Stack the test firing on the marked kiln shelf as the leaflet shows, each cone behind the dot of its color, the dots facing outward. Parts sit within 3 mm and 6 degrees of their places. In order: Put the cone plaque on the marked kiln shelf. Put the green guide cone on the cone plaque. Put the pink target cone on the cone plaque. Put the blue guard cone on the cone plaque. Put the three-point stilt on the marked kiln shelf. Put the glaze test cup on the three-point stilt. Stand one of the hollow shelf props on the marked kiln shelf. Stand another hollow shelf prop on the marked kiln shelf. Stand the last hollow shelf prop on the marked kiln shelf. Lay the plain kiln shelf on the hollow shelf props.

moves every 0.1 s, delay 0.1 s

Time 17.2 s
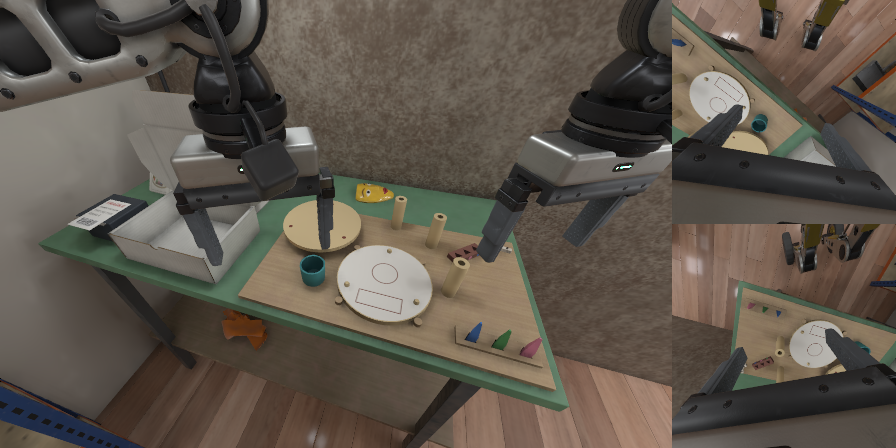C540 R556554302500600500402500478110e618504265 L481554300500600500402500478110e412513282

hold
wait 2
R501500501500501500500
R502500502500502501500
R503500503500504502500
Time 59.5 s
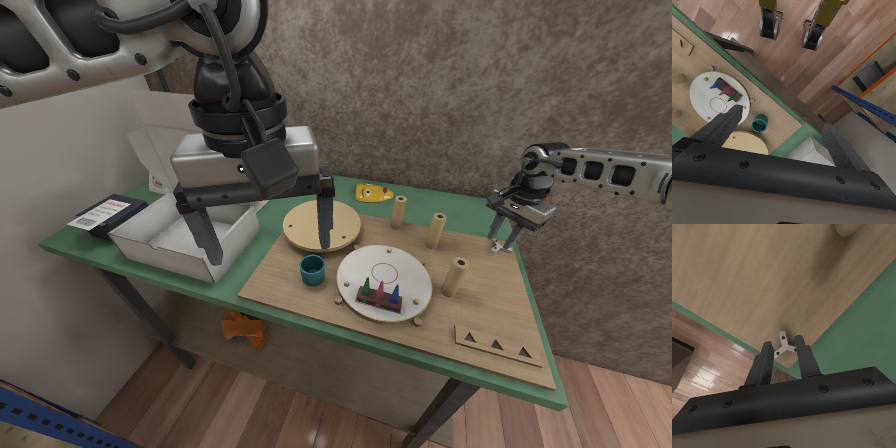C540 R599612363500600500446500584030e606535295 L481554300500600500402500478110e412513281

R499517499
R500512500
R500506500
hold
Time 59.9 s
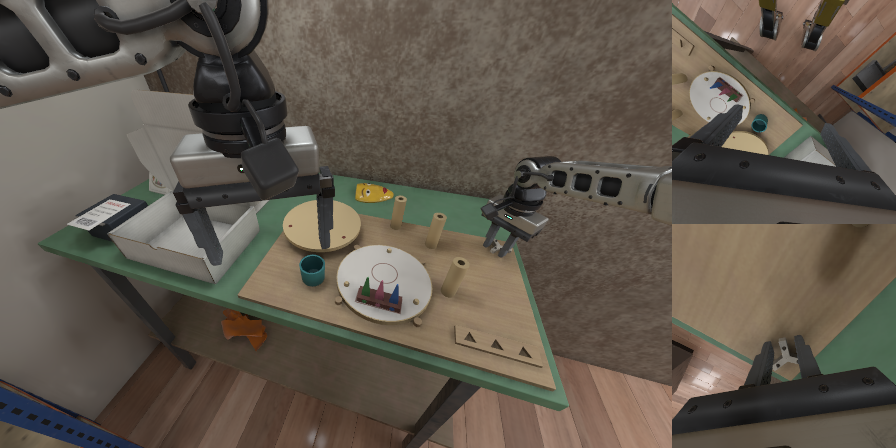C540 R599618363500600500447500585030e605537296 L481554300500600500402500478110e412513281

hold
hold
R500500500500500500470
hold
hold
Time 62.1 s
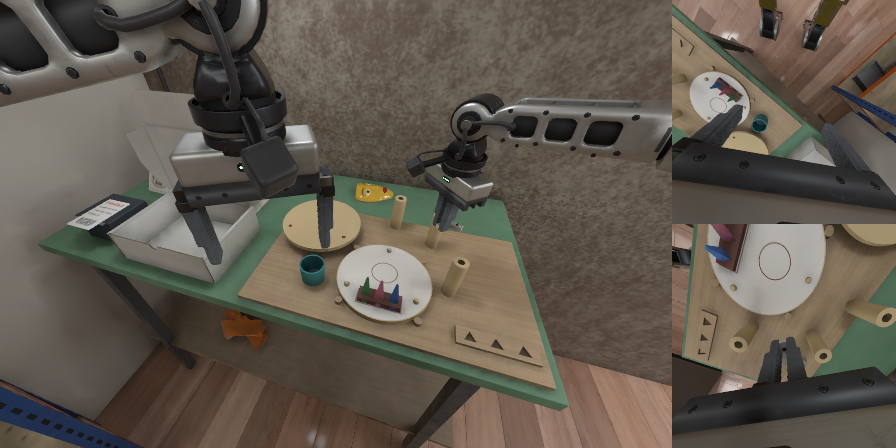C540 R547588349500600500465500594009e598523301 L481553300500600500402500478110e412513281

R450516487500504501500e474500518
R454524487500505501500e472503518
R463531489500506500500
R475537493500505500500
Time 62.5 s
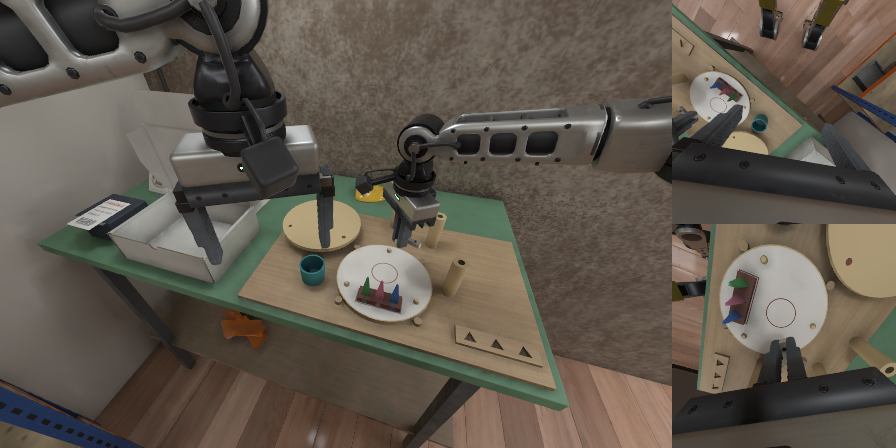C540 R527596343500600500472500596009e586525308 L481554300500600500402500478110e412513281

R486535497500504501500
R495526499
R499515500500501500500
hold
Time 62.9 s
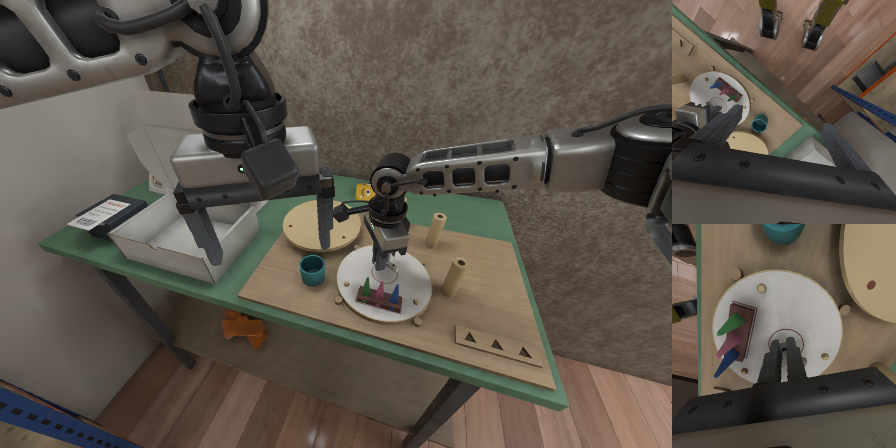C540 R522609341500600500477500597009e582530311 L481554300500600500402500478110e412513281

R500501500
hold
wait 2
R500505500
R499510499
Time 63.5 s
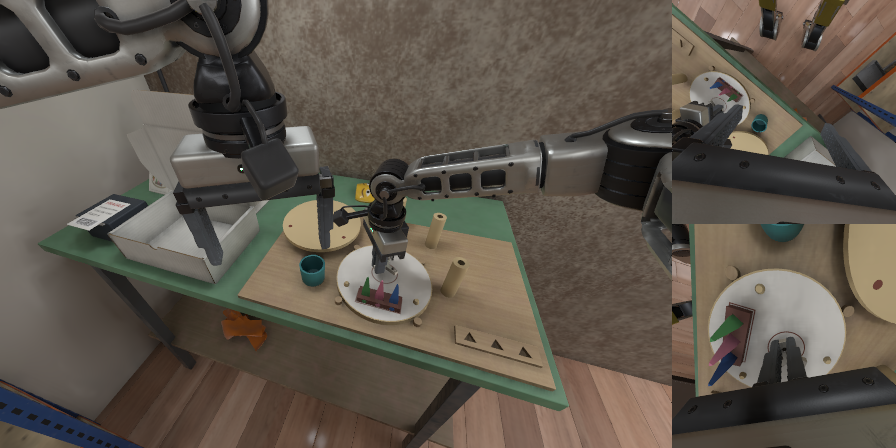C540 R522610341500600500477500597009e582531311 L481554300500600500402500478110e412513281

R499511499
R500507500
R500504501
R500503500
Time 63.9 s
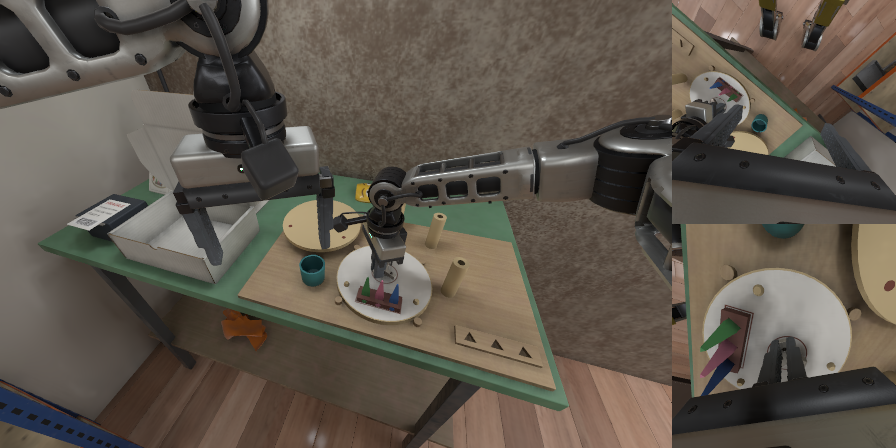C540 R521614341500600500477500597009e581532311 L481554300500600500402500478110e412513281

hold
hold
R500500500500500500515
hold
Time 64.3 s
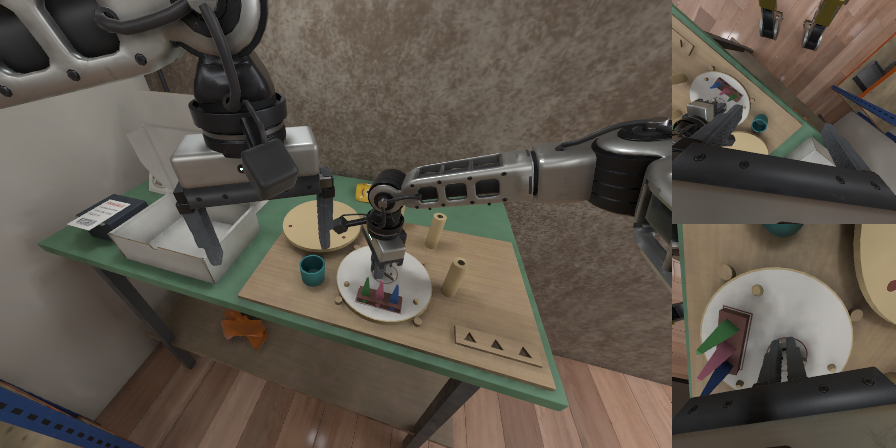C540 R521615341500600500477500597009e581533311 L481554300500600500402500478110e412513281

hold
hold
R500499500
R500493500
R498486500500499500500
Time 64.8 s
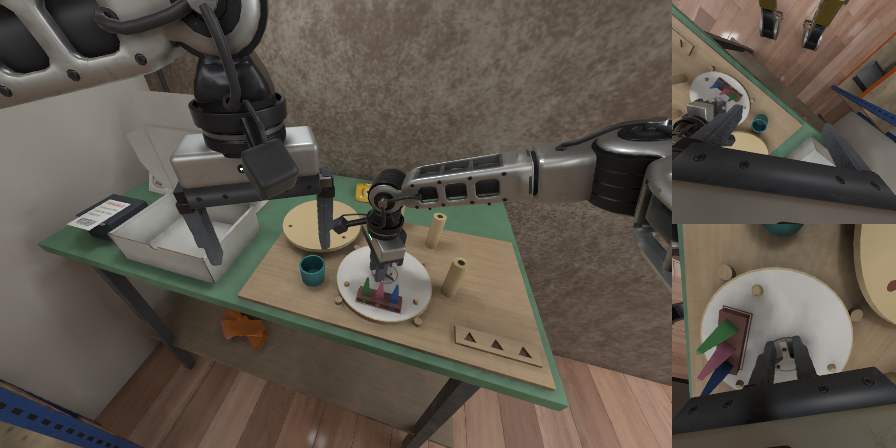C540 R521614341500600500477500597024e581532311 L481554300500600500402500478110e412513281

R488480500500492500500
R476477500500484500500
R463479500500483500500
R455482500500486500500e464491510
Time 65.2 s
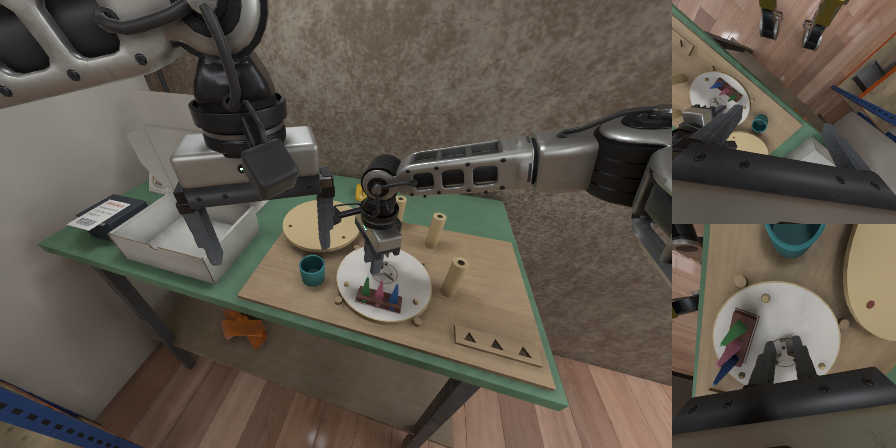C540 R514606341500600500463500593024e575529313 L481554300500600500402500478110e412513281

R451484500500487500500
R451486500500486500500
R455491500500484500500
R462497500500483500500
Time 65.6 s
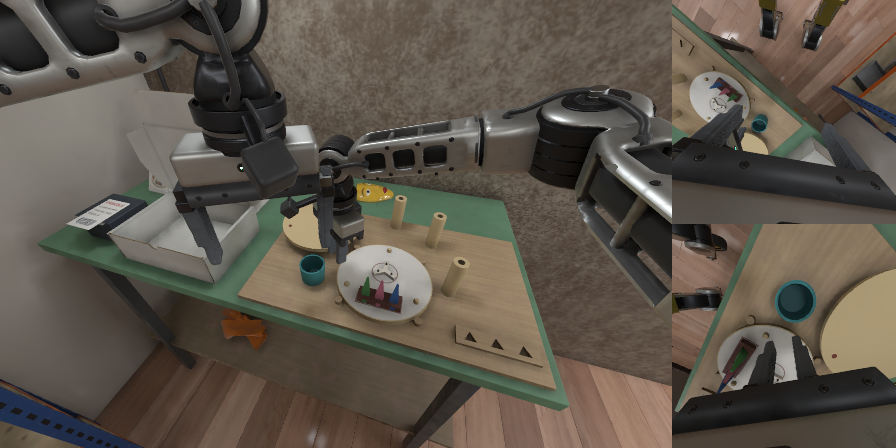C540 R494599341500600500444500583024e557527316 L481553300500600500402500478110e412513281

R476505500500487501500
R491510500500493501500
R500508500
hold
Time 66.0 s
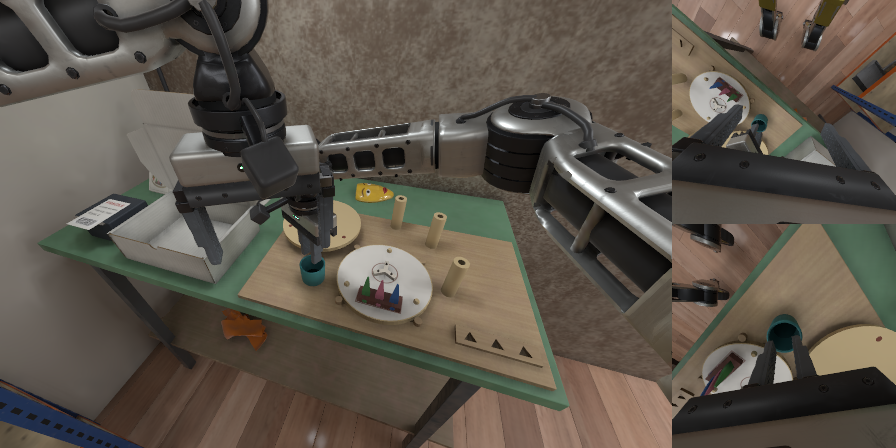C540 R485601341500600500432500573024e551529316 L481553300500600500402500478110e412513281

R500501500500500500500
hold
hold
hold
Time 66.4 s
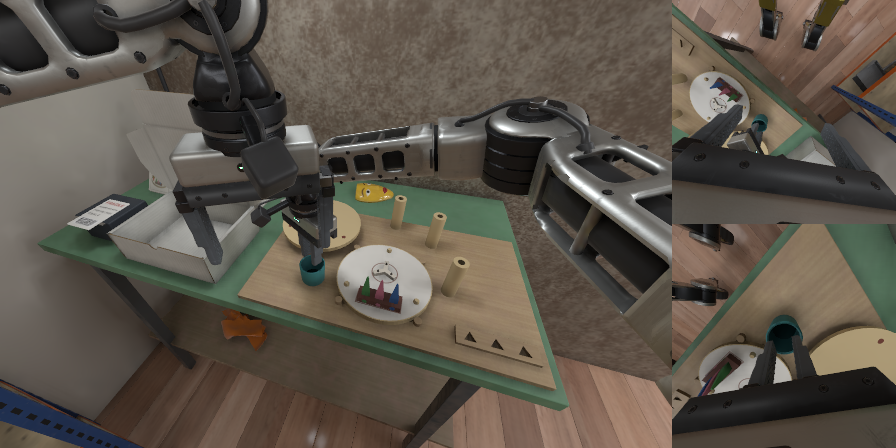C540 R486601341500600500432500573024e551529316 L481553300500600500402500478110e412513281

R500500500500500500540
R500500500500500500540
R500500500500500500540
R500500500500500500518
hold
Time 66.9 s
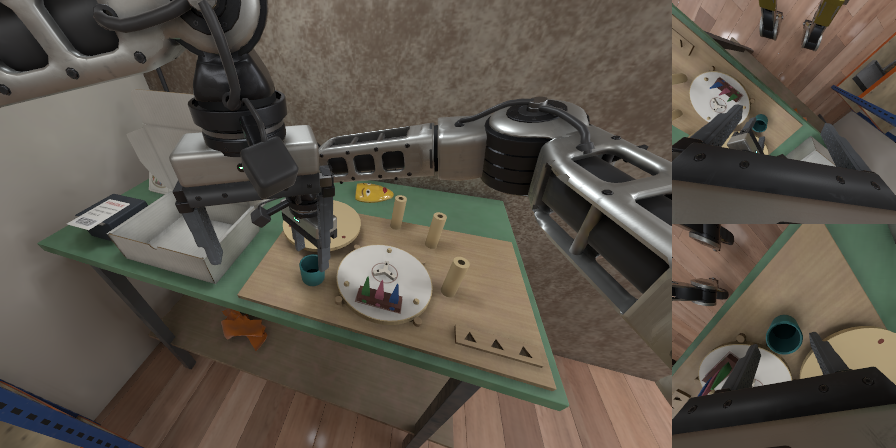C540 R486601341500600500432500573078e551529316 L481553300500600500402500478110e412513281

hold
R500503500
R500508500
R499516500
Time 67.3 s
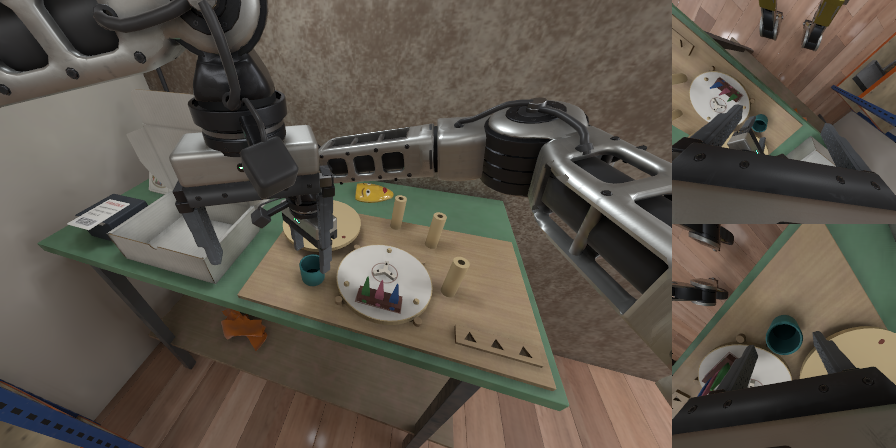C540 R486602341500600500432500573078e551530316 L481553300500600500402500478110e412513281

R499523501
R500524501501500500500
R500519500
R500512500
